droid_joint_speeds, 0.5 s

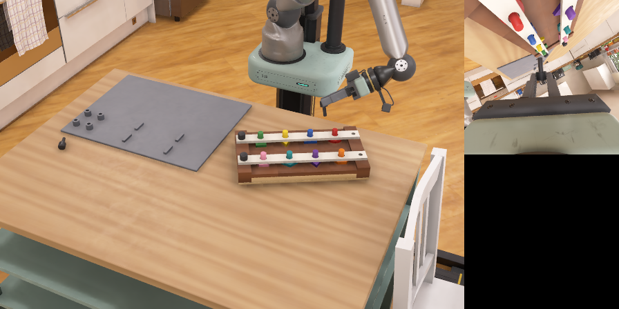R joints -70 40 -15 99 -44 82 -14, 417 279 160, 43 -79 -44, 88 26 39, 20. Torso joints 479. Camera 1871 694 1098, -72 -35 -60, -43 90 -1

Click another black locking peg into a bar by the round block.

[-0.05, 0.31, 0.17, -0.42, 0.00, 0.38, -0.58, 1.00, 0.000]
